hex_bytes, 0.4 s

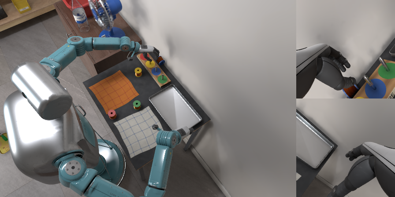R 144 1038 315, 0 100 0, 85 0 53, 96, tips 15 -12 123, 21 106 124, 4 106 125. L 19 1113 871, 38 92 -5, -91 37 -19, 27, tips 15 -26 125, 21 -68 125, 4 -68 125. Base. Camera 1250, -1 89 46, 100 2 0

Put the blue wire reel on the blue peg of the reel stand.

80080080080080080000080080080080080080080080080073C8E27888167C9776B7B80080080080080080080080080081386777A
